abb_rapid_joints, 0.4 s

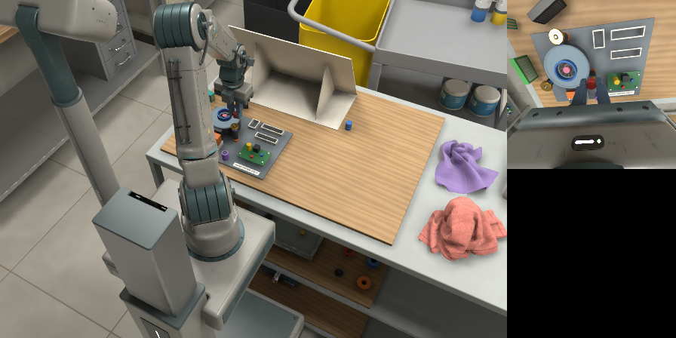R joints -41 26 -23 118 16 39 9, 464 162 130, 0 0 -100, -2 -100 0, 17. Torso joints 524. Base. Camera -467 -446 1180, 55 33 -77, 48 -88 -3
MoveAbsJ [-41.4,25.8,-23.5,117.8,15.7,39.3,9.0], vmax, fine, tool0;
g_MoveTo 16.7;
Set_torso [524.0];
Set_base [0.0,0.0,0.0];

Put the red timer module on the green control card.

MoveAbsJ [-34.4,21.3,-22.6,132.5,16.8,28.7,-0.5], vmax, fine, tool0;
g_MoveTo 9.0;
